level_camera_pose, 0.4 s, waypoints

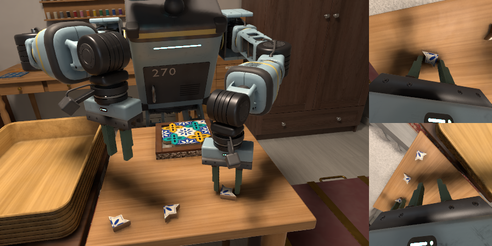R -153 285 465, -2 100 0, -88 -2 48, 34. L 85 410 487, 1 100 0, -96 1 27, 39. Base. Camera 432, -2 43 90, 100 5 0
R462571366498600500412498548034 L521603372501600500404501527039 B500500500

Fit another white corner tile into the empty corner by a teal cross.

R462571366498600500412498547034 L521603372501600500403501526013
